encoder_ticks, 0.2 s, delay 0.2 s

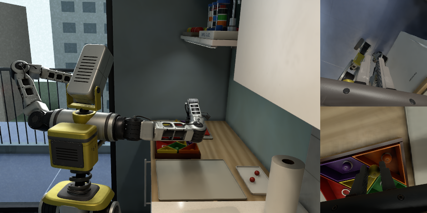R joints 70 65 -57 80 -105 103 -90, 468 -463 98, 1 -7 -100, -98 -19 0, 24. L joints -28 141 51 123 -48 76 -94, 321 159 220, 0 1 -100, 42 -91 0, 14. Torso joints 420. Base. Camera -997 -528 697, 95 17 -27, 19 -98 2
2842,2788,1402,2961,850,3222,1020,24,1729,3647,2630,3449,1501,2908,982,14,420,0,0,2048

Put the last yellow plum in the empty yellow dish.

2854,2679,1383,2933,820,3219,1077,22,1729,3647,2630,3449,1501,2908,982,14,420,0,0,2048
